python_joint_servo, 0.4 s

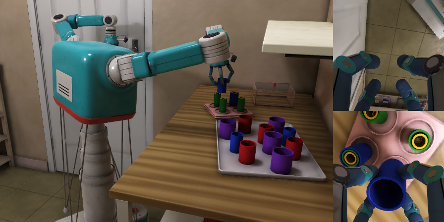R joints 96 77 -75 107 -85 92 94, 483 -333 138, 17 -13 -98, -71 67 -21, 36, tips 0 -25 122, 24 0 122, 0 25 122, -24 0 122. L joints 141 108 -118 131 -65 93 -45, 302 385 161, -1 0 -100, 0 -100 0, 31, tips 0 23 123, 22 0 123, 0 -22 123, -22 0 123. Torso joints 332. Base. Camera -526 -1282 474, 56 76 -33, 81 -59 1
right.servo_j([1.684, 1.343, -1.312, 1.864, -1.483, 1.609, 1.637])
right.gripper.move(0.036)
right.move_thumb(0.000, -0.025, 0.122)
right.move_index(0.024, 0.000, 0.122)
right.move_middle(0.000, 0.025, 0.122)
right.move_ring(-0.024, 0.000, 0.122)
left.servo_j([2.469, 1.892, -2.060, 2.290, -1.138, 1.628, -0.784])
left.gripper.move(0.031)
left.move_thumb(0.000, 0.023, 0.123)
left.move_index(0.022, 0.000, 0.123)
left.move_middle(0.000, -0.022, 0.123)
left.move_ring(-0.022, 0.000, 0.123)
torso.move(0.332)
base.move(0.000, 0.000, 0.000)

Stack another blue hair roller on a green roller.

right.servo_j([1.717, 1.285, -1.343, 1.858, -1.471, 1.600, 1.691])
right.gripper.move(0.021)
right.move_thumb(0.000, -0.018, 0.120)
right.move_index(0.013, 0.000, 0.118)
right.move_middle(0.000, 0.014, 0.118)
right.move_ring(-0.014, 0.000, 0.118)
left.servo_j([2.472, 1.892, -2.057, 2.288, -1.135, 1.632, -0.784])
left.gripper.move(0.032)
left.move_index(0.023, 0.000, 0.123)
left.move_middle(0.000, -0.023, 0.123)
left.move_ring(-0.023, 0.000, 0.123)
torso.move(0.331)
